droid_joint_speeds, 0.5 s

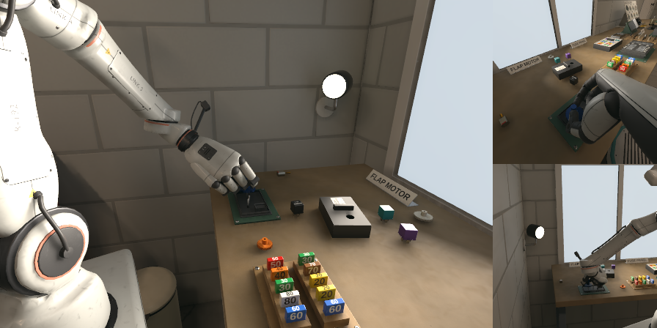R joints -46 0 131 -81 75 155, 513 168 51, 60 10 -79, 17 -99 1, 2, tips 25 50 154, 26 82 156, 9 65 89, -14 61 80, -31 59 72. Torso joints 385. Base. Camera 192 -420 370, 44 82 -36, 88 -48 -1

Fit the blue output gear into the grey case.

[0.00, 0.05, 0.02, -0.01, -0.04, 0.08, 1.00, 0.000, 0.000, 0.000, 0.000, 0.000, 0.000, 0.000, 0.000, 0.000, 0.000, 0.000, 0.000, 0.000, 0.000, 0.000, 0.000, 0.000, 0.000, 0.000]
